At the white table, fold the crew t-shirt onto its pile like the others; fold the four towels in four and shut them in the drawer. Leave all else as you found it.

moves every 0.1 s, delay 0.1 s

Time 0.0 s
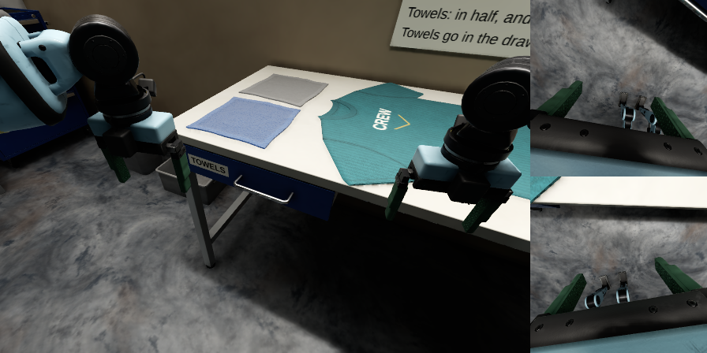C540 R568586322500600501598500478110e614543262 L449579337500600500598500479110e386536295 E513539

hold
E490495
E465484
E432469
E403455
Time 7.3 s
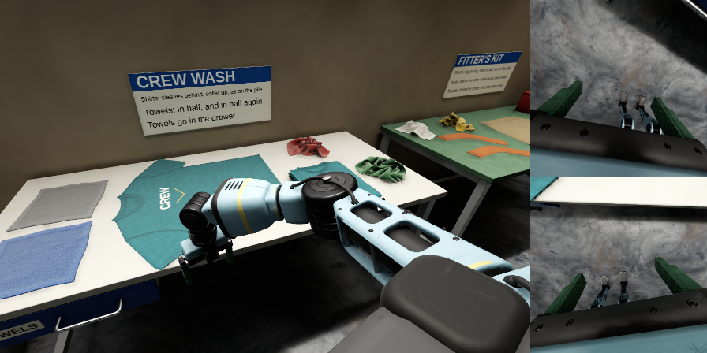C533 R462654368500600501582499557110e530575341 L370647291500600500582500558110e371564219 E465533

E577597
E585607
E576596
E553566
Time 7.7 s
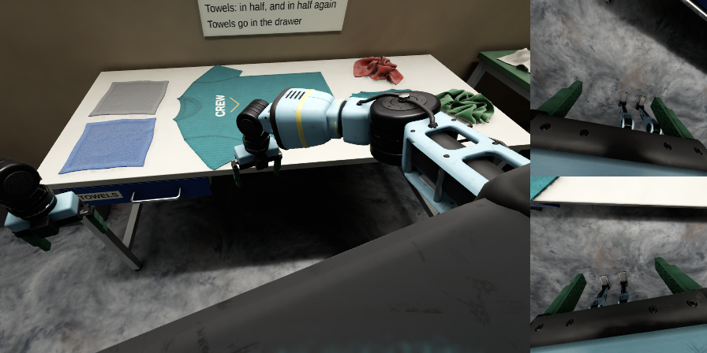C554 R501648374500600501595499532110e559569330 L392640326500600500594500533110e373558256 E481553

hold
hold
hold
hold
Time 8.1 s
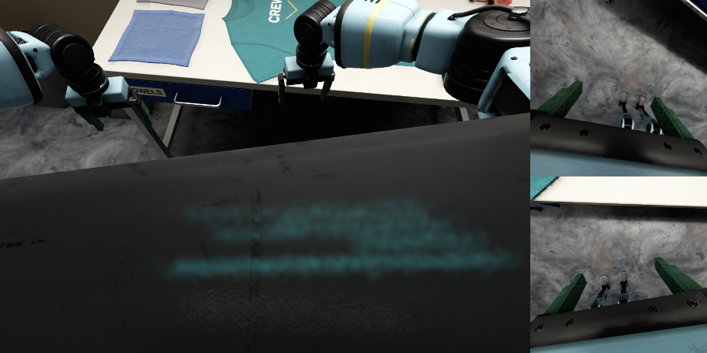C567 R527644374500600501599499515110e575565320 L410637346500600500599500516110e379554281 E492566

hold
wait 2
E505489
E516465
E527440
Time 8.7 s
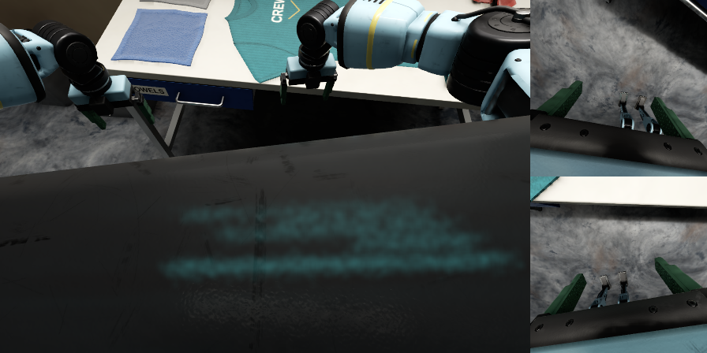C566 R528645373500600501599499513110e577565319 L412637347500600500599500514110e380554282 E493565

E531430
E525443
hold
hold
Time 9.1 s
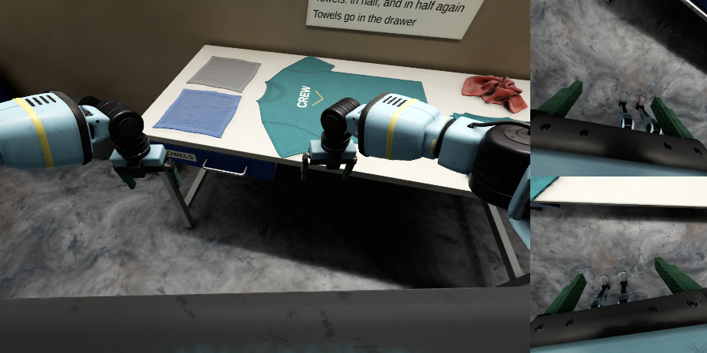C551 R544649367501600501600499502110e586570307 L426641354500600500600500503110e386559293 E499550

hold
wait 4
R500499501 L500499501
R500498501
Re505500502 L500498500e497501501
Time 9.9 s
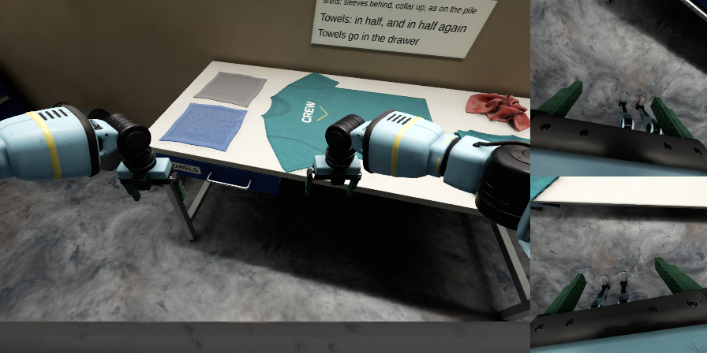C549 R546649366501600501600499500110e587570306 L427642354500600500600500501110e387559295 E500548

R500499500 L500499500e494503501
Re511505505 L500500500e492506502
Re512504505 Le491505502
R500498500e513507505 Le491508502
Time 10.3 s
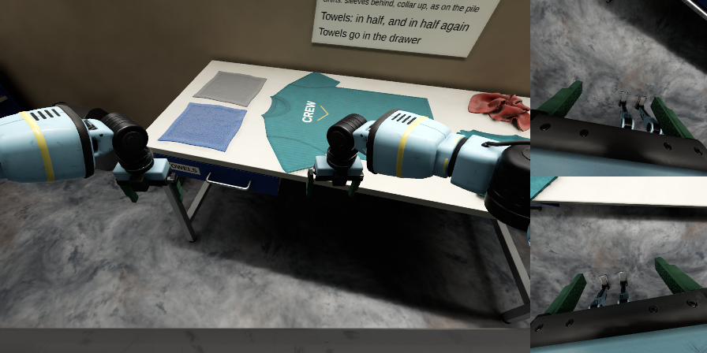C549 R546646363500600501600499500110e589568304 L427639351500600500600500501110e385558292 E500548

R500497501e513508506 Le490509502
Re513509506 Le490511502
Re512511506 Le490513501
Re511512505 Le491513501
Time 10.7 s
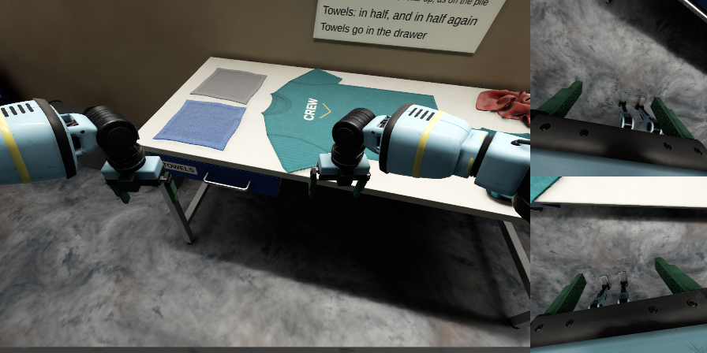C549 R546638356500600501600500500110e595564300 L427631344500600500600500501110e381554286 E500548

Re510513504 Le492514501
R501499500e509513504 Le493516501
Re508513504 Le494516501
R500500500e507514504 Le495515501
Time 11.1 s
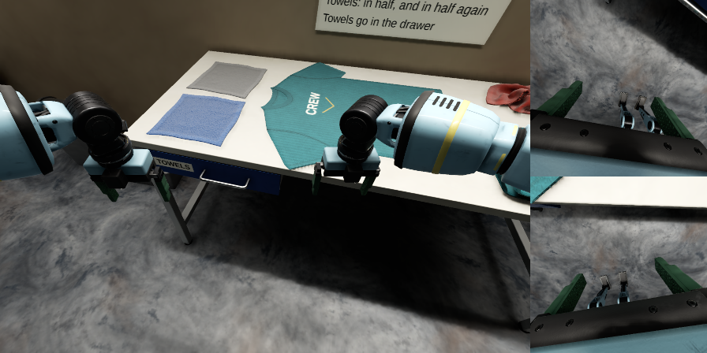C549 R546627350500600501600500500110e599559296 L427620338500600500600500501110e378550280 E500548

Re506515503 Le495515501
Re505514503 L500500500e496516500
R500500500e504513503 Le497515500
Re504513502 L500500500e497514501
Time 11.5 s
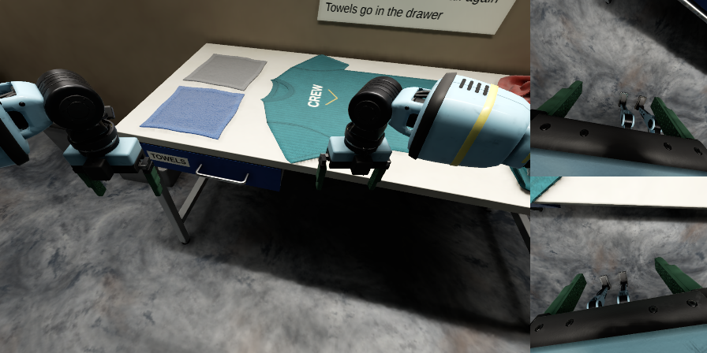C549 R546616345500600501600500500110e602554292 L427609333500600500600500501110e376546276 E500548

Re503513502 Le498515501
Re502511502 Le498513501
R500500500e502510502 Le499512501
Re502511502 L500501500e499512501
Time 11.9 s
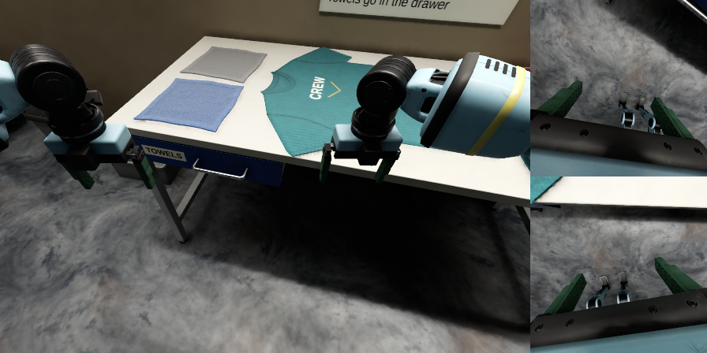C549 R546607342500600501600500500110e603551291 L427599331500600500600500501110e375542274 E500548

R501501500e502510502 L500501500e499511501
Re502508501 Le499509501
Re501507501 Le499508501
hold
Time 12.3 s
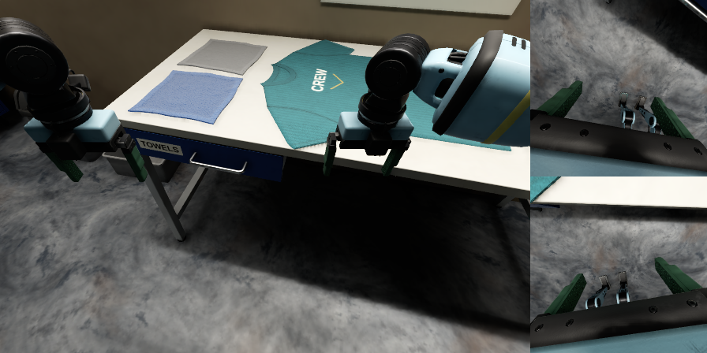C549 R546599340500600501600500500110e604547289 L427591328500600500600500501110e375539272 E500548

R500502500e500505501 L500502500e500505501
Le500504501
hold
hold
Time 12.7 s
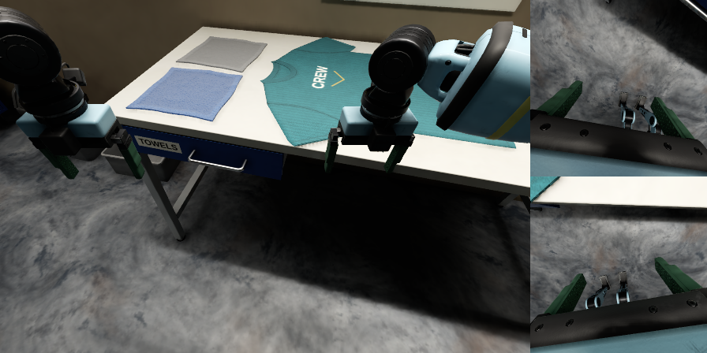C549 R546596339500600501600500500110e604546289 L427589327500600500600500501110e375538271 E500548

hold
hold
B502499499
B509496496
R500501501 B519492491
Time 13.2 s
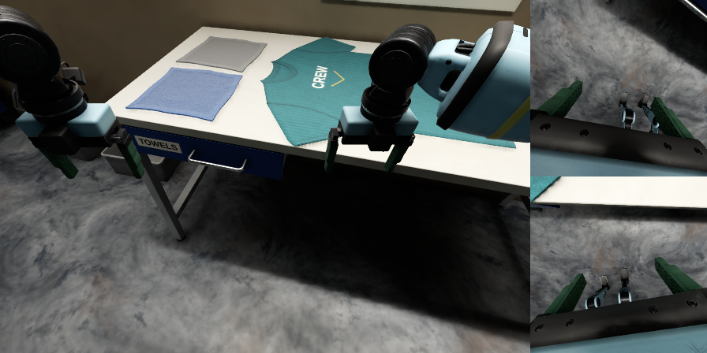C549 R546596339500600501600500500110e604546289 L427589328500600500600500501110e375538272 E500548

B530487486
B539483482
B546480479
B552477476
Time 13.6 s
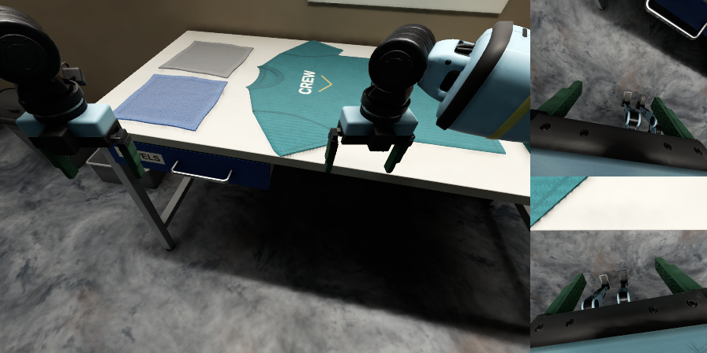C549 R546596339500600501600500500110e604546289 L427589328500600500600500501110e375538272 E500548

B557474473
B560473472
B561473471
B560473471
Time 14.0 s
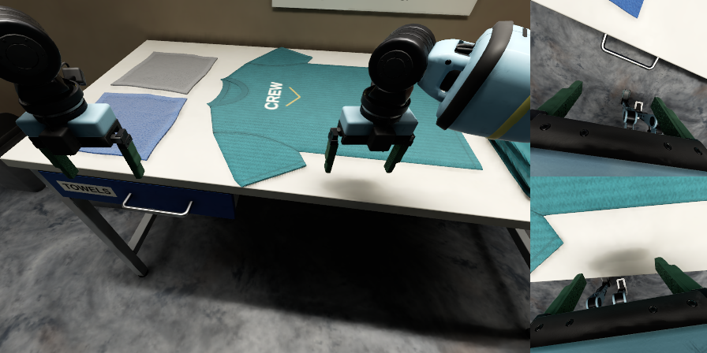C549 R546596339500600501600500500110e604546289 L427589327500600500600500501110e375538271 E500548

B557474473
B554476475
B548479477
B542482480
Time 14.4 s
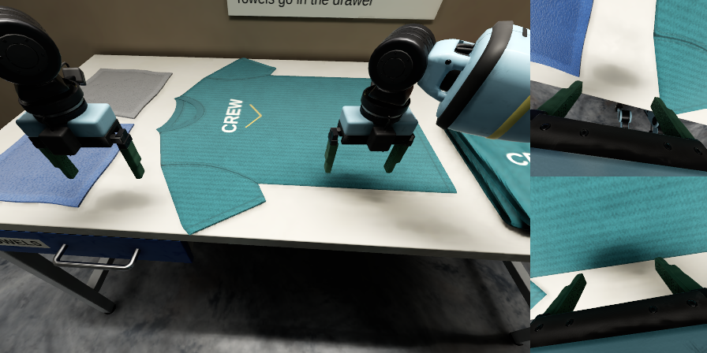C549 R546597339500600501600500500110e604546288 L427589327500600500600500501110e374538271 E500548

B534485484
B524489488
B514494493
hold
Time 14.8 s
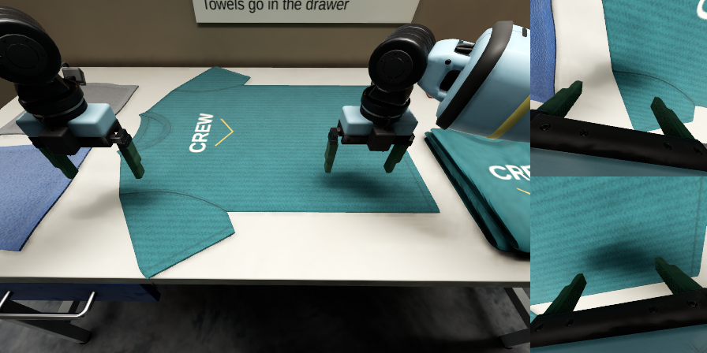C549 R546597339500600501600500500110e604546288 L427589327500600500600500501110e374538270 E500548

hold
hold
hold
hold
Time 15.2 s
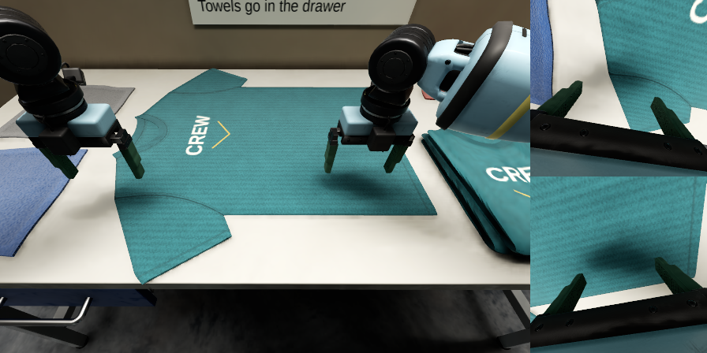C549 R546596339500600501600500500110e604546289 L427589328500600500600500501110e375538272 E500548

hold
L500500500
hold
hold
R502501501500497500496 L500501501500503500496
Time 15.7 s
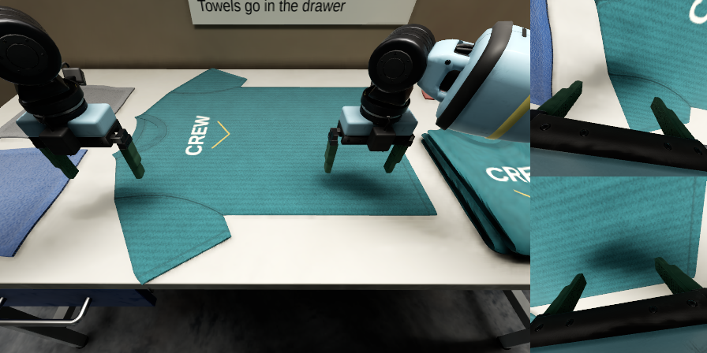C549 R546596339500600501600500500110e604546289 L427589328500600500600500501110e375538271 E500548

R505501501500493500492 L499502503500507500492
R507501501500491500500 L499502504500509500500
R508501502500490500496 L500503504500510500496
R508501502500488500500 L499503505500512500500
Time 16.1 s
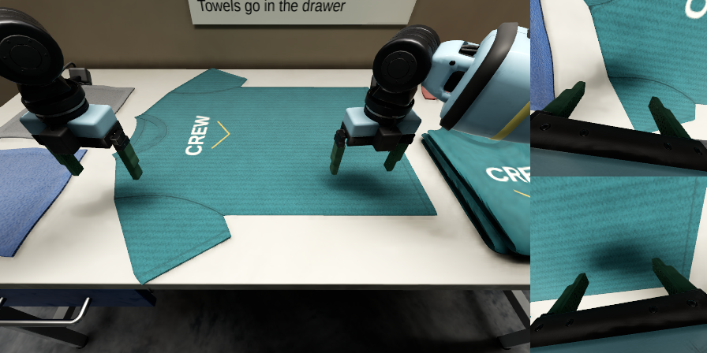C549 R548597340500600501599500511098e605546288 L427589329500600500600500491098e375539272 E500548

R509501502500487500496 L499503506500513500496
R511501502500485500500 L499504506500515500500
R512502503500484500496 L499504506500516500496
R512502503500483500500 L499504507500517500500
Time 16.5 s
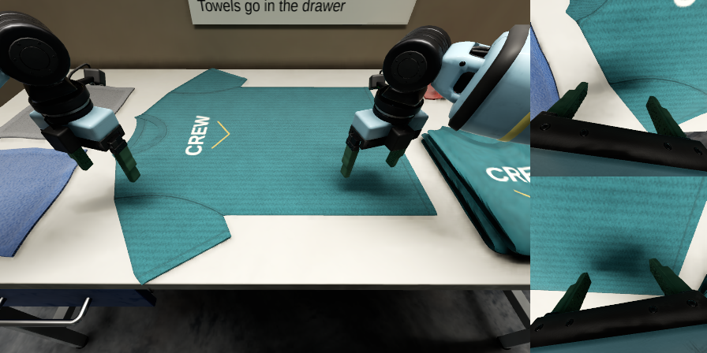C549 R553597341500600501595499531090e607547287 L426591331500600500595500470090e376540273 E500548

R512502503500483500496 L499504507500517500496
R513502503500482500500 L498504507500518500500e503499503
R514502503500481500496 L498504508500519500496
R514502503500481500500e506497496 L499504508500519500500
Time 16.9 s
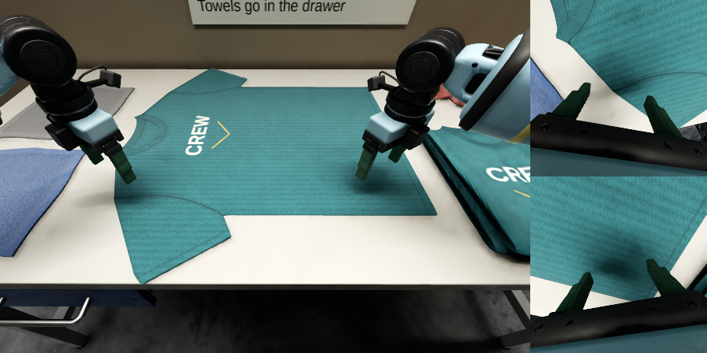C549 R558598342500600501583499555082e610547285 L426593334500600500584500446082e377541274 E500548

R514502503500481500496 L499506508500519500496
R514502503500481500500 L498505508500519500500
R514502503500481500496 L498505508501519500496
R514502503500481500500 L499505507501519500500
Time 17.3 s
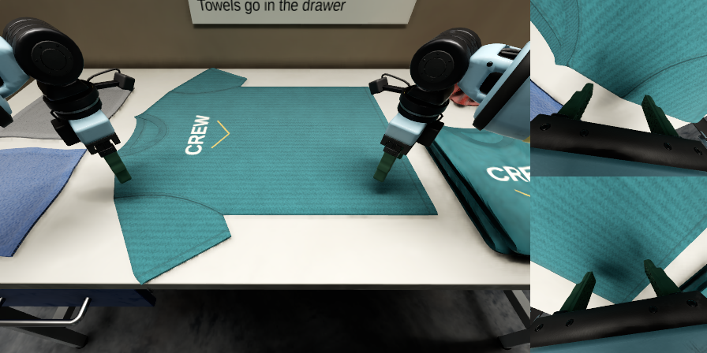C549 R564599343500600501564500577074e612547283 L425594338500600500565500424074e379542276 E500548

R513502503500482500496 L499505507500519500496e505499505
R512503503500482500500 L499505508500518500500
R512503503500483500496 L499505508500517500496
R512502503500483500500 L499505507500517500500
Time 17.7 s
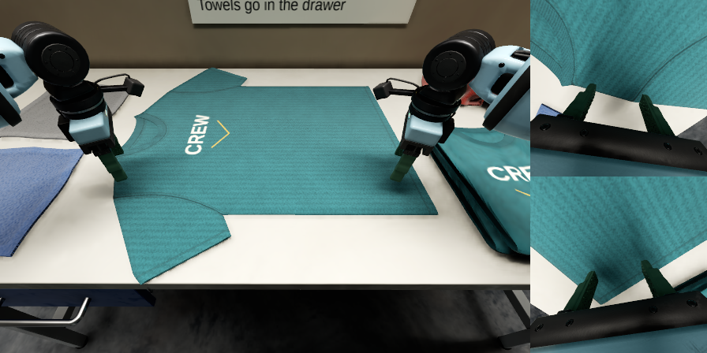C549 R570599344500600500540500592066e614547282 L425597341500600500541500409066e380542278 E500548

R512503503500484500496e503498497 L499506506500516500496
R511503502500486500500 L499506505500515500500
R509503502500487500496 L499506505500513500496
R508504502500488500500 L499506505500512500500
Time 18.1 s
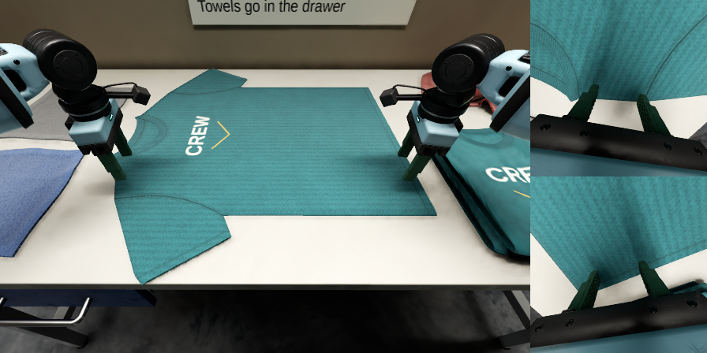C549 R575601346500600500518500598058e616548281 L424600344500600500519500402058e382544279 E500548

R508503502500490500496 L499505505501510500496
R507503501500492500500 L499505504501508501500
R505503501500493500496 L499506503500507500496
R503503501500495500500 L500506502500505500500
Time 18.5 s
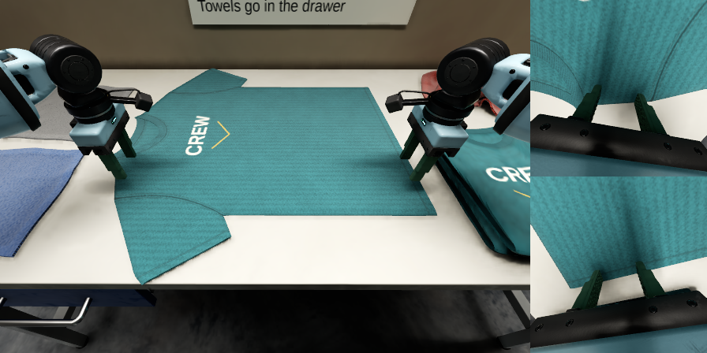C549 R578603346500600500504500600050e616549280 L424602346500600500504500400050e383545280 E500548

R502504501500497500500 L500505501500503500500
R501505500 L500506500
R500505500 L500507500
R500506500 L500507500
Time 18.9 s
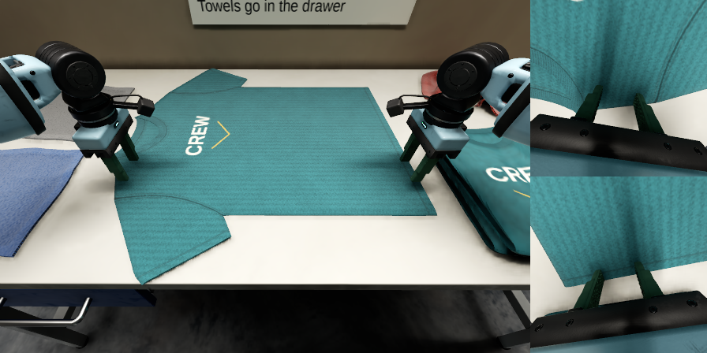C549 R579605346500600500500500600050e617550280 L424605346500600500500500400050e384546281 E500548

R500507500 L500507500
R500508500 L500507500
R500507500 L500506500
R500506500 L500505500
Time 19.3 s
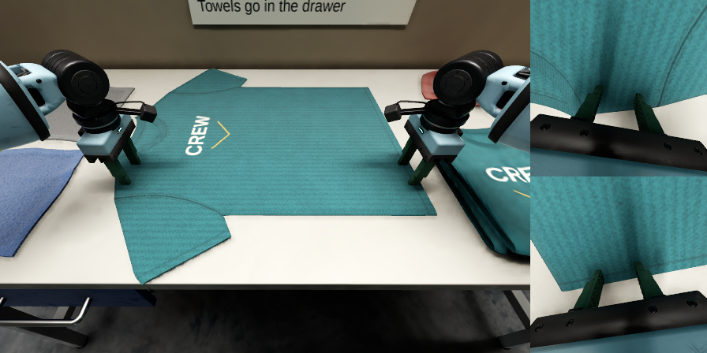C549 R579608346500600500500500600050e616551280 L424608346500600500500500400050e384548281 E500548

R500505500 L500504500
hold
hold
R500505500499500500491 L500504500499500500491
hold
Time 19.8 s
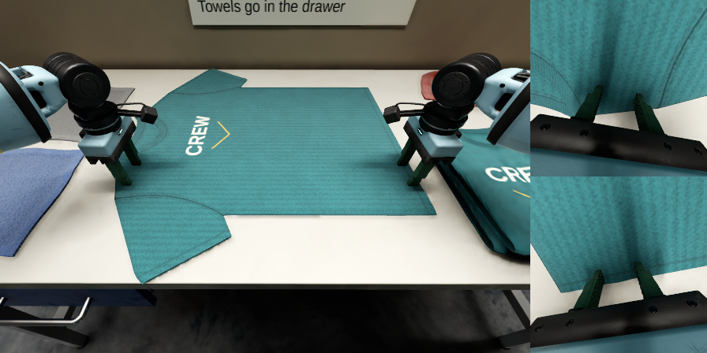C549 R579608347500600500500500600050e616552280 L424608346500600500500500400050e384548281 E500548

hold
R500504499
R500504499500500500495 L500503499500500500495
hold
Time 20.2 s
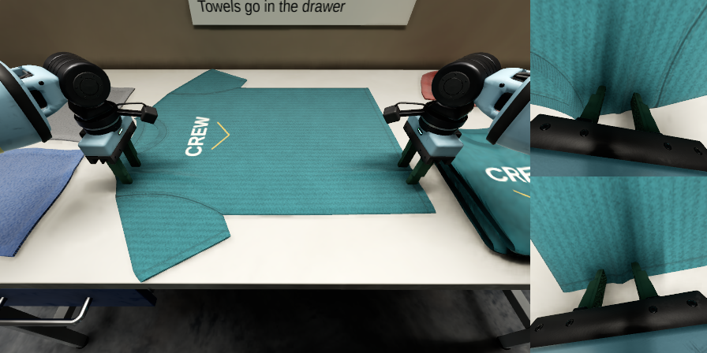C549 R579608347500600500500500600041e616552280 L424608347500600500500500400041e384548281 E500548

hold
hold
R500504500499500500493 L499503500499500500493
hold
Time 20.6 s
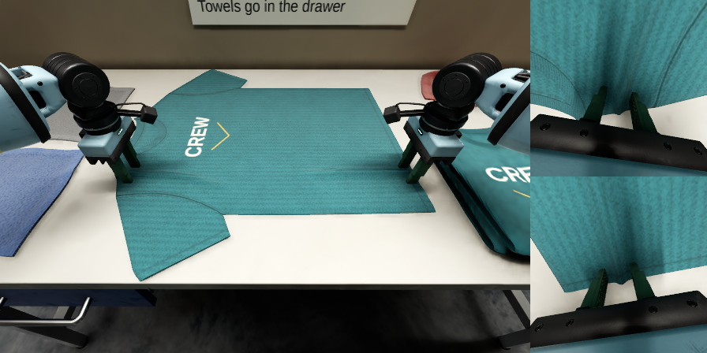C549 R579608347500600501500499600031e617552280 L424608346500600501500501400030e384548281 E500548

hold
hold
R500504500500500500493 L500503500500500501494
hold
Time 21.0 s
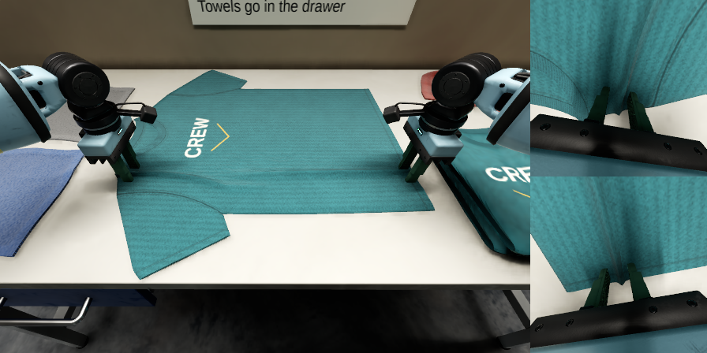C549 R579608347500600500500500600024e616552280 L424608346500600500500500400024e384548281 E500548

hold
R500504499499500500500
R500504499499500500494 L500503499499500500493
hold
hold
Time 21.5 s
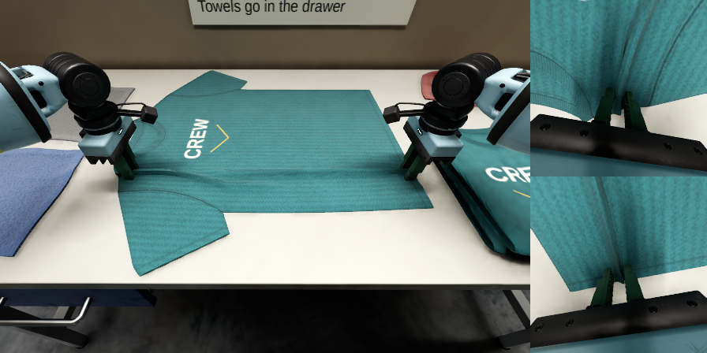C549 R579608347500600500500500600018e616552280 L424608346500600500500500400017e384548281 E500548

hold
R501504500500500500493 L500503500500500500494
hold
hold
R500503500
